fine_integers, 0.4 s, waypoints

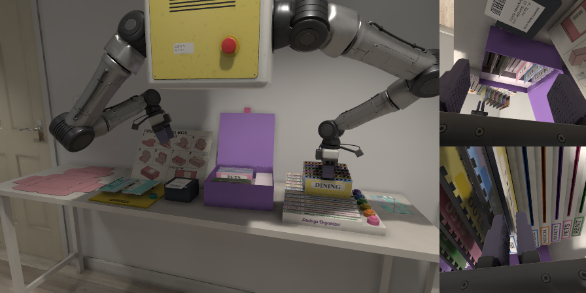R 345 -356 954, 0 0 -100, -100 2 0, 12. L 290 291 1073, 9 -38 -92, 97 24 0, 94. Base. Camera -679 -203 1253, 95 26 -20, 26 -96 0
34506,-35571,95364,-21946,22470,40,1220,28974,29105,107334,17324,22091,-3530,9361,0,0,0

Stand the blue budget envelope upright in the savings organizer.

37189,-27695,98407,-22195,22237,8,1220,29002,29113,107329,17327,22094,-3524,9361,-5,12,0
